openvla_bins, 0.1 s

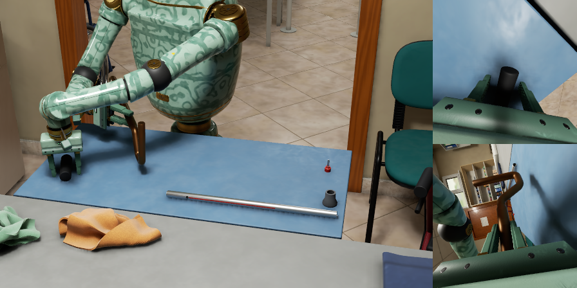R -264 -78 1981, 85 32 -41, -8 86 51, 24. L -433 78 1899, 1 86 51, -99 10 -14, 60. Base. Camera 1780, -1 -88 -47

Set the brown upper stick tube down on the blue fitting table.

128 128 128 128 128 128 0 128 128 128 128 128 128 139 128 128 128
